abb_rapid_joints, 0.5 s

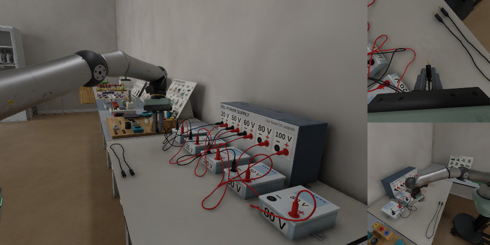R joints -25 68 11 32 -20 96 -13, 648 277 119, -15 -29 -94, -71 70 -10, 11. Torso joints 501. Base. Camera 236 -508 375, 55 80 -25, 83 -56 3
MoveAbsJ [-25.0,68.3,10.8,32.4,-20.0,96.3,-13.3], vmax, fine, tool0;
g_MoveTo 11.2;
Set_torso [500.7];
Set_base [0.0,0.0,0.0];

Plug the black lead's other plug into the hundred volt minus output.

MoveAbsJ [-21.7,60.3,9.9,42.0,-27.8,89.8,-35.7], vmax, fine, tool0;
g_MoveTo 0.0;
